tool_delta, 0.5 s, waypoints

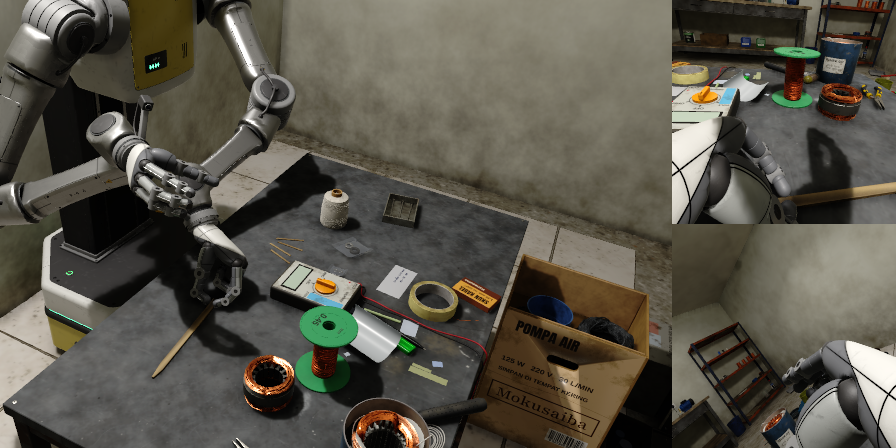R -168 498 835, 96 19 -22, -18 -24 -96, 104, tips 9 -10 133, 25 112 135, 7 113 135, -11 113 131. L -150 747 835, -14 79 -60, -97 0 23, 0, tips 18 -38 123, 19 -60 124, 7 -49 69, -11 -46 61. Camera 752, 6 55 84, 99 -11 0

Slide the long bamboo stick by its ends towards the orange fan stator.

R500500500500500500500 L498500501500500501513t499510500i499489500m500501505r500501504
